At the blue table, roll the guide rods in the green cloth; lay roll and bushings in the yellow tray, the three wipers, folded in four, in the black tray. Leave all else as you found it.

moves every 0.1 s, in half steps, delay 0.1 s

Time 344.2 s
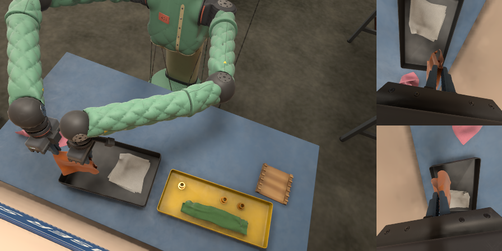C563 R402710324503599483521516597004e372653458 L430710317489599487477485404012e546678383

R522454536502500500500 L525460542506502504500
R527462542504500500500 L529472550506502504500
R529472548504500498500 L531484554506502504500e534508496
R529480550504500498500 L529492554508502506500e538512496
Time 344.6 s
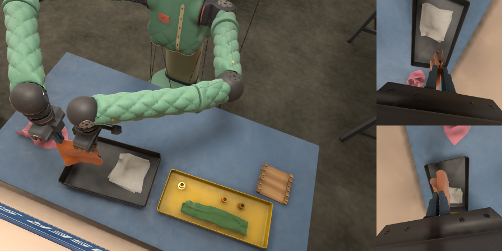C563 R407702331503599485521513597004e371647462 L435702326486599491477488404012e554676383

R529486552504500498500 L529494556508502506500
R531486554504502498500 L531496556508502506500
R529488554504502498500e496490510 L529498556508502508500
R531488556504500500500 L529500556508502510500
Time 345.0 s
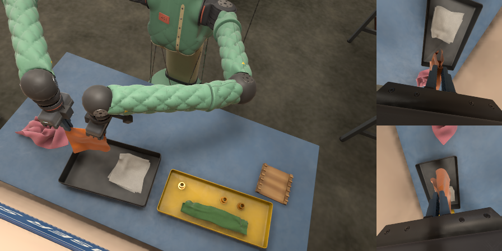C563 R413699343505599488522511597004e367643469 L441702338481598496476491403012e566677383

R531488554504500500500 L527502558508502512500
R529492554504502498500 L525506558508502514500e546530499
R527492554504502498500 L523514558510502514500
R527494556504500498500 L521516558510504516500
